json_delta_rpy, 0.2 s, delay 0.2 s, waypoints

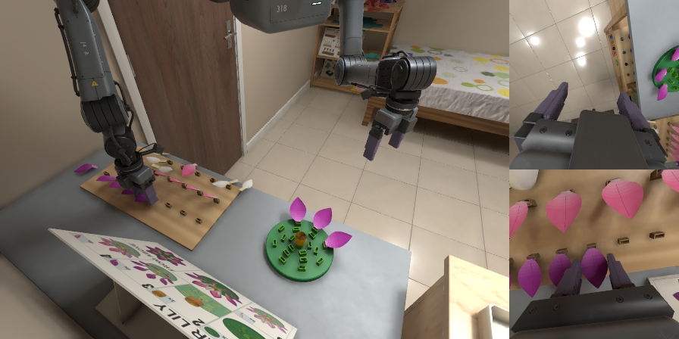R 186 -618 850, 0 0 -100, 87 50 0, 47. L 500 -4 990, 0 0 -100, 0 -100 0, 94. Base. Camera 800 -583 1421, -64 37 -67, 51 86 -2

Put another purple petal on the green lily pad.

{"right": {"position": {"x": 0.0, "y": 0.0, "z": 5.0}, "rotation": {"roll": -0.2, "pitch": -0.1, "yaw": 0.3}, "grip": 0.47}, "left": {"position": {"x": 0.2, "y": 0.0, "z": 0.0}}, "base": {"forward": 0.0, "left": -0.1, "turn_left": 0.0}}
